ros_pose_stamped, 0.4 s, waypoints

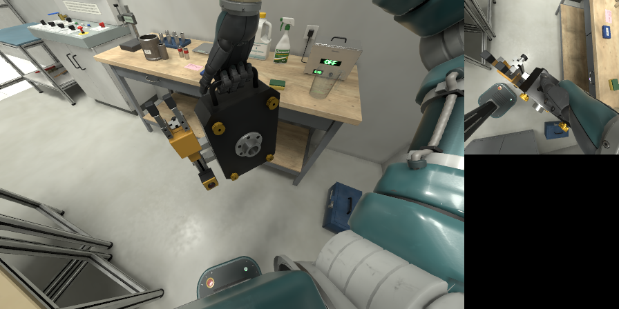R 385 -111 1238, -57 -7 -82, 79 20 -57, 0, tips 55 100 78, 23 51 64, 5 47 59, -12 45 56, -28 42 59. Base. Head -17 52. Camera 131 -28 1420, 58 -18 -79, -29 -96 0
pose: {position: {x: 0.3849, y: -0.1108, z: 1.2382}, orientation: {x: -0.594, y: -0.745, z: 0.217, w: 0.211}}
gripper: {position: 0.0000}
thumb: {thumb_x: 0.0546, thumb_y: 0.0999, thumb_z: 0.0782}
index: {index_x: 0.0229, index_y: 0.0514, index_z: 0.0640}
middle: {middle_x: 0.0050, middle_y: 0.0473, middle_z: 0.0593}
ring: {ring_x: -0.0120, ring_y: 0.0453, ring_z: 0.0562}
little: {little_x: -0.0282, little_y: 0.0419, little_z: 0.0590}
base: {forward: 0.0000, left: 0.0000, turn_left: 0.000}
head: {pan: -0.295, tilt: 0.908}

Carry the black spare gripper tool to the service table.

pose: {position: {x: 0.3874, y: -0.1099, z: 1.2521}, orientation: {x: -0.601, y: -0.751, z: 0.201, w: 0.185}}
index: {index_x: 0.0230, index_y: 0.0513, index_z: 0.0602}
middle: {middle_x: 0.0049, middle_y: 0.0485, middle_z: 0.0567}
ring: {ring_x: -0.0122, ring_y: 0.0465, ring_z: 0.0536}
little: {little_x: -0.0282, little_y: 0.0419, little_z: 0.0577}
base: {forward: 0.0907, left: -0.0230, turn_left: 0.102}
